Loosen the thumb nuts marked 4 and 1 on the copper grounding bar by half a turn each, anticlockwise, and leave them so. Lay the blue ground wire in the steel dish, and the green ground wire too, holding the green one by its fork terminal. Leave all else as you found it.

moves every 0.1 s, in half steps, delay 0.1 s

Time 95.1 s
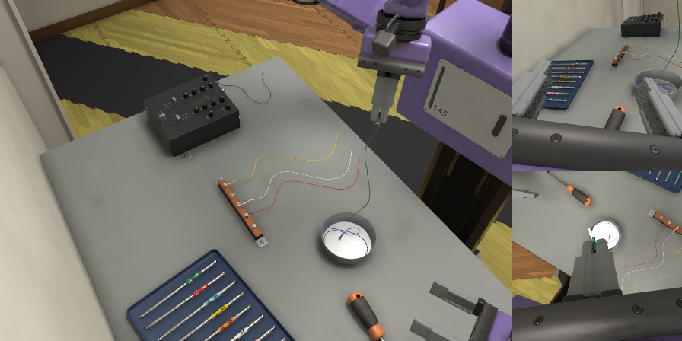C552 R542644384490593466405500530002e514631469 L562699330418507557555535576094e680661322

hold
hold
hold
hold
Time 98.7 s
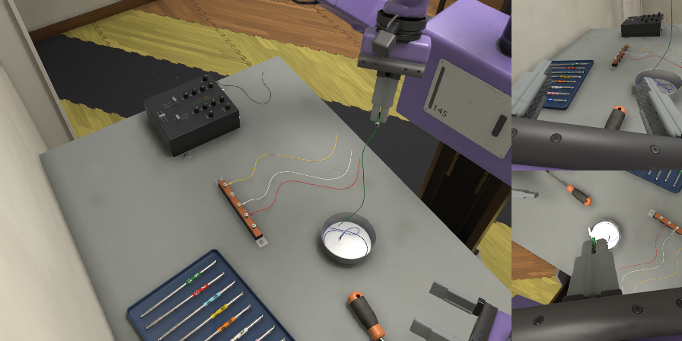C552 R542645384490593466405500530002e514631470 L562699330418507557555535576094e680661322

R479576506
R474594497
R474600487
R477600469
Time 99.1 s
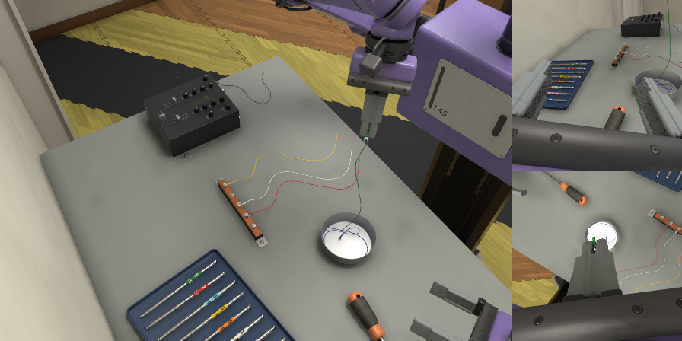C552 R539656384489593466405500530002e510637472 L562699330418507557555535576094e680661322

R486596457500502500500
R495596450498508498500
R503596450497514495500
R511598461496524491500e488554465
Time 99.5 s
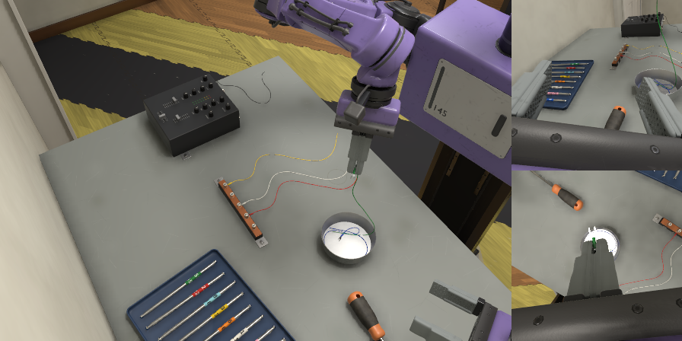C552 R536674378489594466405501531002e506645469 L562699330418507557555535576094e680661322

R519600477496532489500e487558471
R525600497494538487500
R529598509495542485500
R531596522495542485500
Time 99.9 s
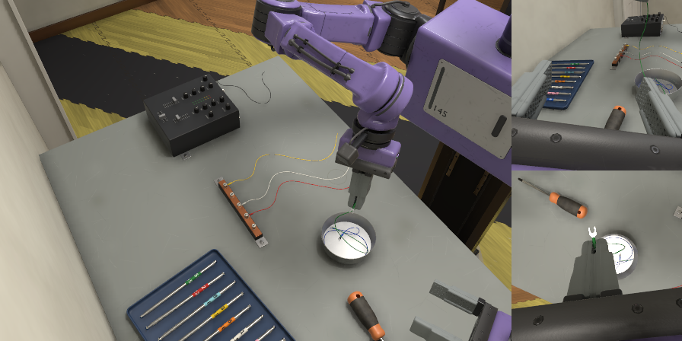C552 R539691373489593466412507547002e504655464 L562699330418507557555535576094e680661322

R531596530495542485500
R528598538495542485500
R523600541495542483500
R513602539495542483500
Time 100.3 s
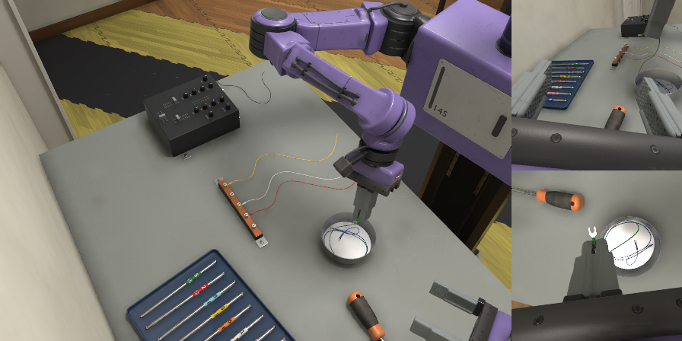C552 R544708377489593466428516568002e502664465 L562699330418507557555535576094e680661322

R505602538495542485500
R496604532497540485500
R489602526496536487500
R484592519498530489500
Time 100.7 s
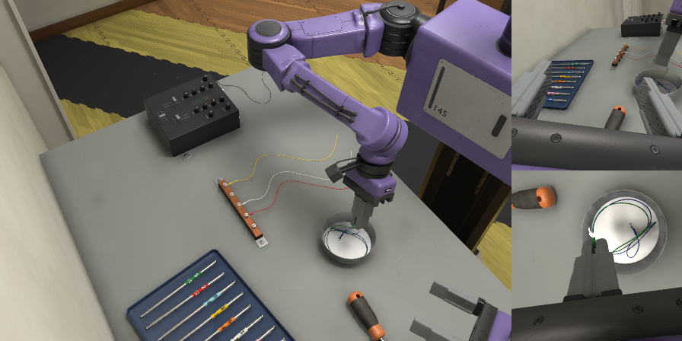C552 R545726384489593466449525583002e500675469 L562699330418507557555535576094e680661322

R483580515498524491500
R484560509497516493500
R489542506499512496500
R493524503
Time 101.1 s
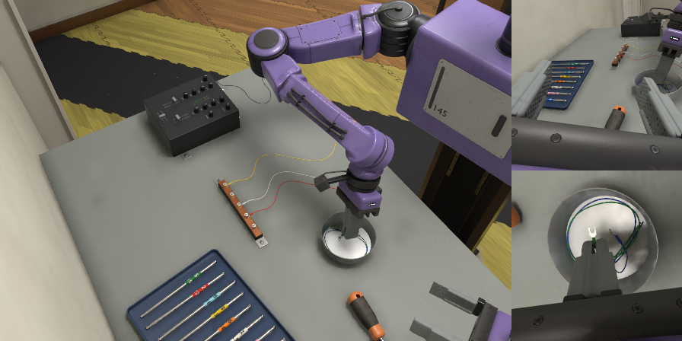C552 R543741387489593466465529589002e500683474 L562699330418507557555535576094e680661322

hold
hold
hold
R500500500498500500518
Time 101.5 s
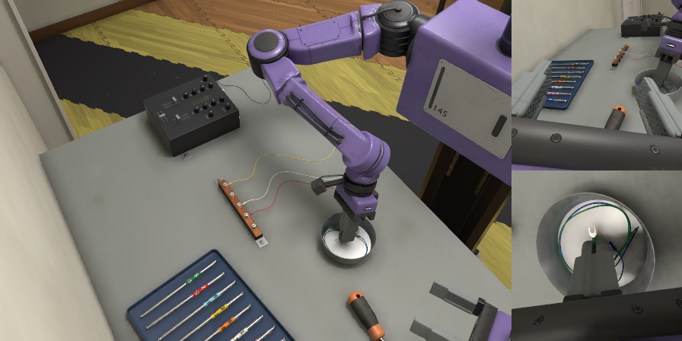C552 R542744387489593466468529590002e501685475 L562699330418507557555535576094e680661322

hold
hold
hold
R500496500
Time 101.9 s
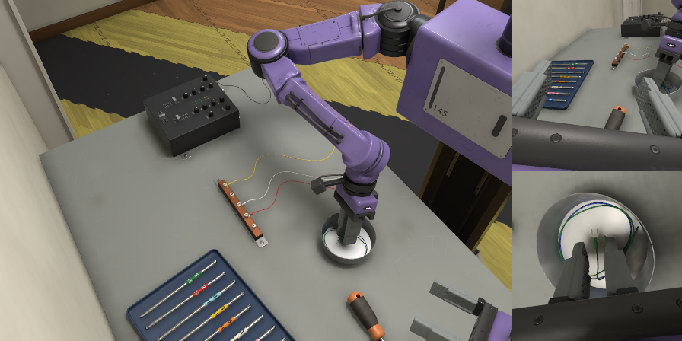C552 R542744387489593465468530590020e501685475 L562699330418507557555535576094e680661322

R500486500
R500470500
R500440500e496476501
R502412502502500500526e494464501
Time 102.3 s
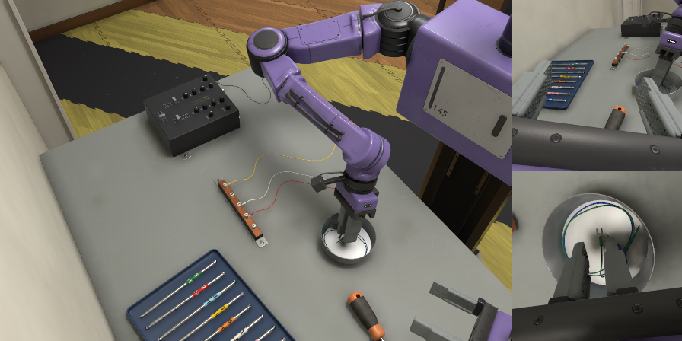C552 R542741387489593465468530590020e500684475 L562699330418507557555535576094e680661322

R502386509
R505376515500500500540
R508378522500500500536
R507388526500500500518
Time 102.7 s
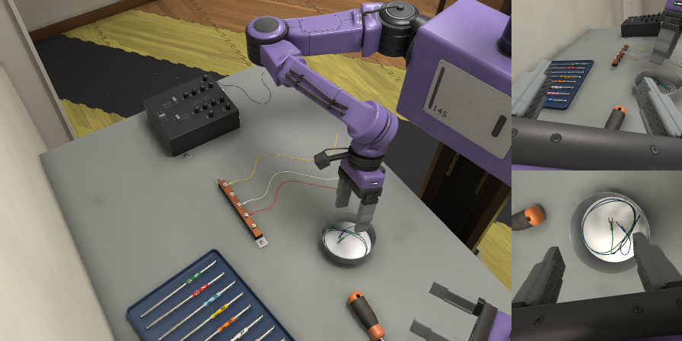C552 R542722389489593465468530590082e500676476 L562699330418507557555535576094e680661322

R508414524
R505442517
R502470509
hold
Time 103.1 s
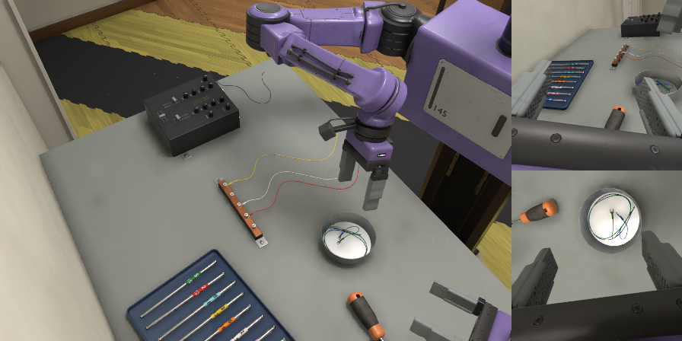C552 R543707392489593465467530590094e500668478 L562699330418507557555535576094e680661322

R500496500
hold
hold
hold
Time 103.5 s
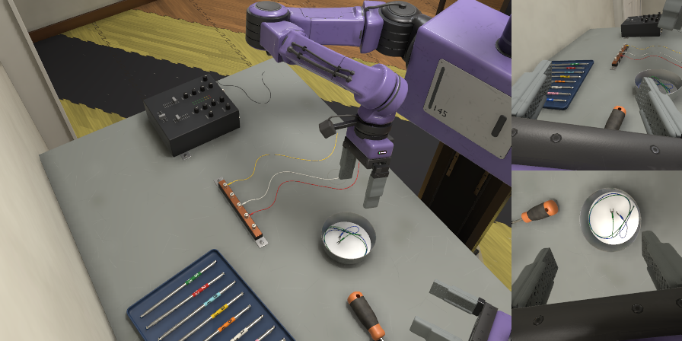C552 R543706392489593465467529590094e500668478 L562699330418507557555535576094e680661322

hold
hold
hold
hold
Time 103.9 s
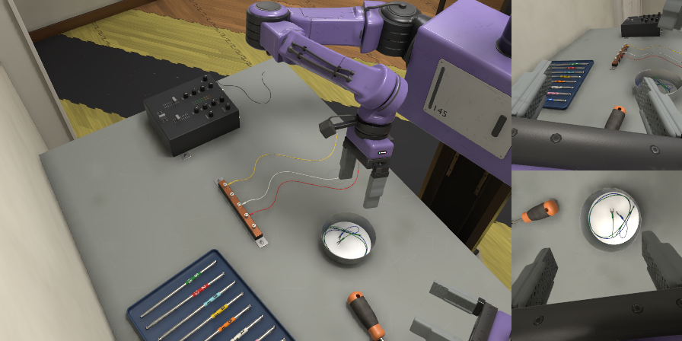C552 R543706392489593465468529590094e500668478 L562699330418507557555535576094e680661322

hold
hold
hold
hold
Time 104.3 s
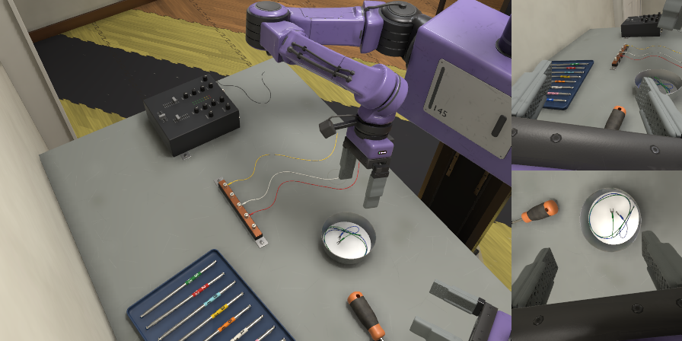C552 R543706392489593465467530590094e500668478 L562699330418507557555535576094e680661322

hold
hold
hold
hold
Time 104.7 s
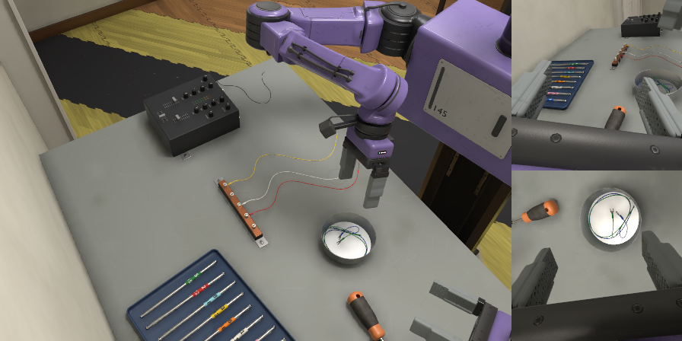C552 R543706392489593465467530590094e500668478 L562699330418507557555535576094e680661322

done
